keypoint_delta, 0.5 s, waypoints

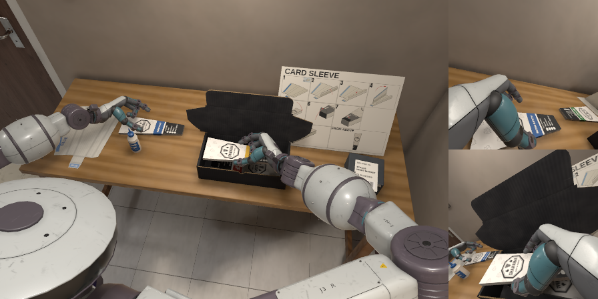R 28 966 697, -80 56 19, 24 1 97, 44, tips 22 14 154, 21 101 155, 9 56 80. L -358 1024 912, 80 59 -11, -14 0 -99, 57, tips 22 -5 153, 21 -110 155, 9 -54 93. Base. Camera 1082, -2 81 59, 100 3 0

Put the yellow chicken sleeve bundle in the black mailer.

R507509506503500515496500486t501519498i502482498m500500501 L500500500499500496500500505t501501500i500500500m500499499 B500500500
